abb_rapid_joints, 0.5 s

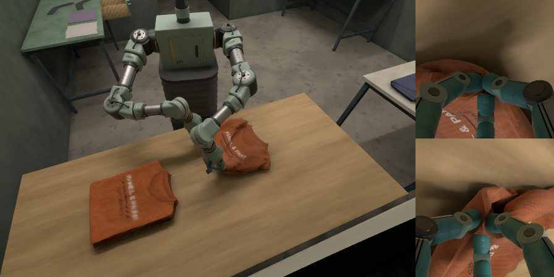R joints 69 24 -83 110 -124 83 135, 394 38 73, -11 42 -90, -23 87 44, 4, tips 0 -12 145, 2 4 146, -13 3 143. L joints 88 6 -107 60 -129 101 -49, 616 97 72, 10 28 -96, 29 -93 -24, 3, tips 0 5 145, 6 -7 147, -12 -6 143. Torso joints 372. Base. Camera 1071 13 893, -61 5 -79, 11 99 -2
T_ROB_R: MoveAbsJ [68.6,23.5,-83.4,110.3,-124.1,83.5,134.8], vmax, fine, tool0;
T_ROB_R: g_MoveTo 3.9;
T_ROB_R: Set_thumb [0.0,-12.1,144.8];
T_ROB_R: Set_index [2.0,4.1,146.1];
T_ROB_R: Set_middle [-12.7,3.3,142.5];
T_ROB_L: MoveAbsJ [87.7,6.4,-107.1,60.4,-128.9,100.7,-48.9], vmax, fine, tool0;
T_ROB_L: g_MoveTo 2.6;
T_ROB_L: Set_thumb [0.0,5.4,144.8];
T_ROB_L: Set_index [5.9,-6.9,146.6];
T_ROB_L: Set_middle [-12.2,-5.5,142.8];
Set_torso [371.9];
Set_base [0.0,0.0,0.0];

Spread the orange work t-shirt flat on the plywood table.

T_ROB_R: MoveAbsJ [66.4,29.0,-84.4,109.2,-123.3,81.2,129.0], vmax, fine, tool0;
T_ROB_R: g_MoveTo 25.9;
T_ROB_R: Set_thumb [0.0,12.6,128.5];
T_ROB_R: Set_index [-29.3,-17.0,113.5];
T_ROB_R: Set_middle [14.9,-8.7,121.3];
T_ROB_L: MoveAbsJ [84.0,0.7,-107.4,56.3,-133.5,95.7,-42.0], vmax, fine, tool0;
T_ROB_L: g_MoveTo 28.6;
T_ROB_L: Set_thumb [0.0,-19.4,126.0];
T_ROB_L: Set_index [-27.2,16.0,113.3];
T_ROB_L: Set_middle [14.3,8.3,122.0];
Set_base [0.0,-0.1,0.0];
